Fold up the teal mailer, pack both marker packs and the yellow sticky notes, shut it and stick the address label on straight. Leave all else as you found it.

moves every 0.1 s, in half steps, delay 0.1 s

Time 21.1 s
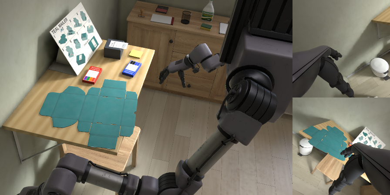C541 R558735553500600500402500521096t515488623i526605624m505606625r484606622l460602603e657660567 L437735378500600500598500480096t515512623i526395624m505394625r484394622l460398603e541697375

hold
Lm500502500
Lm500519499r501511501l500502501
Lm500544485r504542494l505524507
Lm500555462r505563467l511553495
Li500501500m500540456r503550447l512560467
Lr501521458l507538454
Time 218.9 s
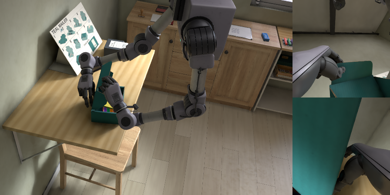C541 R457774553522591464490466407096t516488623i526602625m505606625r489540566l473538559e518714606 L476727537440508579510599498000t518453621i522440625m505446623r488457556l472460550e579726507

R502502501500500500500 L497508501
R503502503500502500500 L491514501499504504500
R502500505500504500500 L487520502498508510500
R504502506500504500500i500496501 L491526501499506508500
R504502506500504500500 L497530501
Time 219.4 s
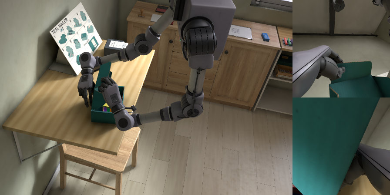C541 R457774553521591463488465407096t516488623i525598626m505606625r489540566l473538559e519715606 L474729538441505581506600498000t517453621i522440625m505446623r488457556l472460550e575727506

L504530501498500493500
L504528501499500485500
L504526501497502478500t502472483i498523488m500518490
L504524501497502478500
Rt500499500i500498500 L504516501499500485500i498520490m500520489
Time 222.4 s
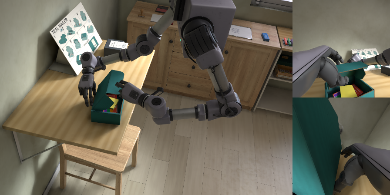C541 R457774554521591463486465407096t515487623i526606624m505606625r489540566l473538559e520716607 L500733536467558574582557492048t515483624i523421625m505418625r489460566l473462559e613714497

L485442501500500500500t500503500i500498500m500498500
L468460501502502494500t500502500i500499500m500499500
L441486500506504489500t500504500i500497500m500498500
L421502501507504486500i500497500m500498500
L418506502506504483500i500499500m500499500
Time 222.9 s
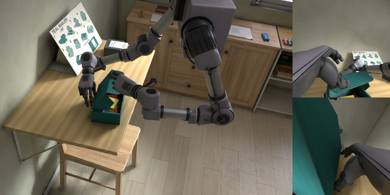C541 R457774554521591463486465407096t515487623i526606624m505606625r489540566l473538559e521716607 L490724536471558576585552492063t515491624i524413625m505413625r489460566l473462559e604718489

L441506500505502487500
L475502499
L498502499501500498500
L502500501
hold
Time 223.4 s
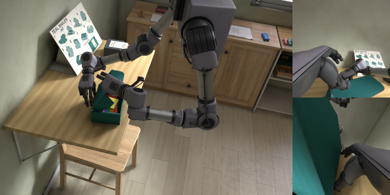C541 R457774554521591463486465407096t515487623i526606624m505606625r489540566l473538559e521716607 L480725536477558578589546492065t515493624i524413625m505413625r489460566l473462559e589724486

hold
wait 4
L500502500
L504512499
R503500499 L509522499499500497500
R504500499500502500500 L509524499499500496500
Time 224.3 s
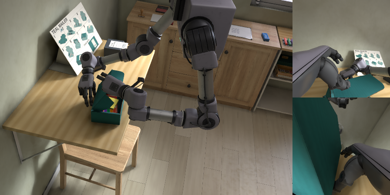C541 R457774554521591463486465407096t515487623i526606624m505606625r489540566l473538559e520716607 L481726536477558578589545492065t515493624i524413625m505413625r489460566l473462559e590724486

L509524499499500496500
R503502499500502500500 L504526499499500496500
Rt500501500 L503528499499500496500
L511534500500500494500
R500500500t501501500 L520540499500500489500
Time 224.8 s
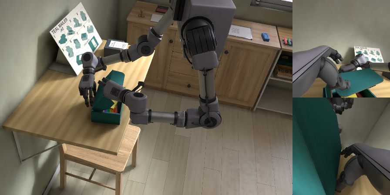C541 R458774554520591463485465407096t514488623i526606624m505606625r489540566l473538559e522717607 L483733536480559578591542492065t515493624i524413625m505413625r489460566l473462559e592723487

L522544499498500487500
L518544498499500485500
L515546499499500485500
Rt501500500 L513544498498500487500
L509528499
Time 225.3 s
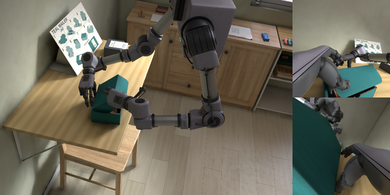C541 R458774554520591463485465407096t515488623i526606624m505606625r489540566l473538559e522717607 L488746536488562578595529492065t515493624i524413625m505413625r489460566l473462559e595722488

L503510499499500497500
Rt502500500 L500500500
hold
Rt502502500
Rt501504501
hold
Rt501503501 Lt499500501
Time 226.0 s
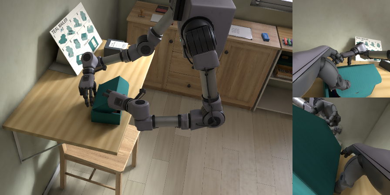C541 R458774554520591463485465407096t516490623i526606624m505606625r489540566l473538559e522716607 L489748536489562577596527492065t515493624i524413625m505413625r489460566l473462559e595722488

hold
hold
Rt501501500
L500504500
L498510499501500496500
L496516499500500494500t499499499
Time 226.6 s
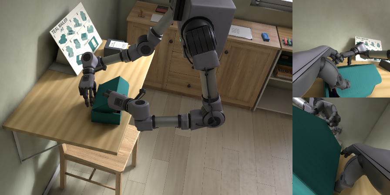C541 R458774554520591463485465407096t516491623i526606624m505606625r489540566l473538559e522716607 L489748536489562577596527492066t515494625i524413625m505413625r489460566l473462559e595722488

L490518498
L485516501499500497500
L482512502
L483510500
L485512501
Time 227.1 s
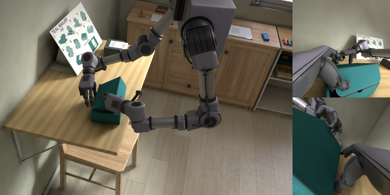C541 R458774554520591463485465407096t516491623i526606624m505606625r489540566l473538559e522716607 L486752536492563577597523492067t515495624i524413625m505413625r489460566l473462559e592723488

L487512502
L494514500t498497500
L500512500t498496500
L500508500
Lt498495500
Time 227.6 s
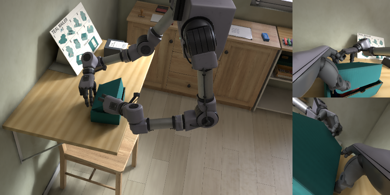C541 R458774554520591463485465407096t516491623i526606624m505606625r489540566l473538559e522716607 L484756536492563577597523491067t515495624i524413625m505413625r489460566l473462559e589724489

hold
Lt499495500
Lt499495500
Lt499494500
Lt499494501
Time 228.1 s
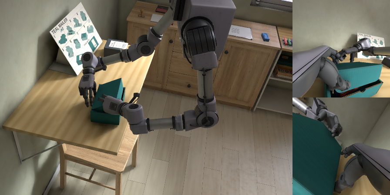C541 R458774554520591463485465407096t516491623i526606624m505606625r489540566l473538559e522716607 L484756536492563577597523492066t515494624i524413625m505413625r489460566l473462559e589724489

Ri500499500
Ri500498500
Ri500497500
Ri500496501 L497506501
Ri499493502 L498512499500502500500
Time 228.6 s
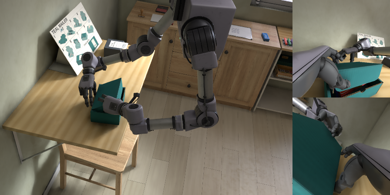C541 R458774554520591463485465407096t516491623i526604624m505606625r489540566l473538559e522716607 L484756536492563577597523491065t515493625i524413625m505413625r489460566l473462559e589724489

Ri499492503 L503516499501502503500t498496500
Ri499492503 L507516498500500506500
L517512500500498513500
Ri500497500 L528510500498498516500t499497499
L532510499497500520500m500502500
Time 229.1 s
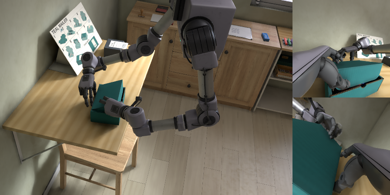C541 R458774554520591463485465407095t516492623i525596627m505606625r489540566l473538559e522716607 L486759535488562577595529491065t514492625i524413625m505411625r489460566l473462559e591724491

Ri500501499 L533510497495500519500t499499499m500504500
Rt499497500i501508499 L530514498493496512500t500501500m500505500
R500498500t499496500i501510498 L528518500490496505500t500502500m500506500
R494488500 L525520503487496500500m500507500
R487478502 L524524504487494500500t499506500m500508500
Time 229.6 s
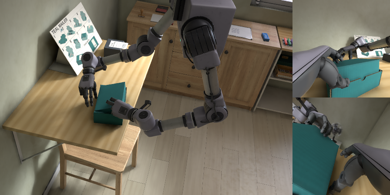C541 R458774553520591463485465407096t516488623i526603625m505606625r489540566l473538559e522717607 L493762534479565573591540491060t517486624i524413625m505410625r489460566l473462559e600721495

R490462509 L521530506487496500500t497510501
R498450516i500501500 L519534507489496500500t495516501m500506500
R504446518 L514532507t493521501
R505444521 L511526510t490527501
R503444520 L511512510t488532501
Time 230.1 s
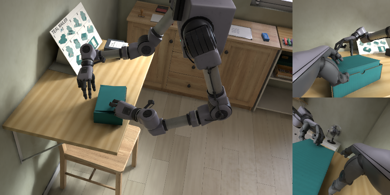C541 R456761556520591463485465407096t516488623i526605625m505606625r489540566l473538559e523717608 L496764533476570567591540491046t522474622i524413625m505414626r489460566l473462559e604719497

R504444518 L516496508t487536500m500504499
R504444518 L525470494t486537498m500502499
R502446518 L528436476t500500499m500500499
R499466508 L519450477t505487501m500496500
Lt506485502
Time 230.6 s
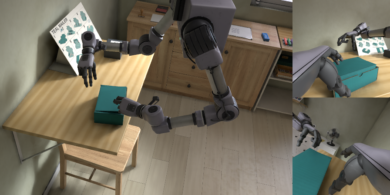C541 R456747561520591463485465407096t516488623i526605625m505606625r489540566l473538559e525718612 L501756531476571566591539491075t510505623i524413625m505417625r489460566l473462559e610716493

R499498502 L499496502t503492501
hold
L502500501
L505510515496498499500
L510518531494494500500
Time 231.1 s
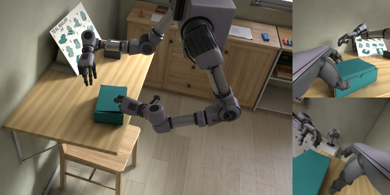C541 R456746561520591463485465407096t516488623i526605625m505606625r489540566l473538559e524718612 L501755531476571566591539491065t514494624i524413625m505414625r489460566l473462559e611715491

L512522543491490501500
L513524541491490501500
L509528527
L505530508
L503528499
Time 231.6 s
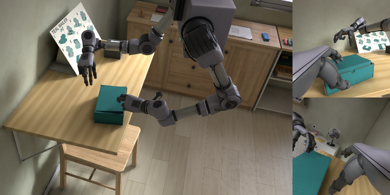C541 R456746561520591463485465407096t516488623i526605625m505606625r489540566l473538559e524718612 L504762540472575560592539494065t514494624i524413625m505414625r489460566l473462559e614712508

L503524499
L504522501
L502522501m500500501
hold
L500504500
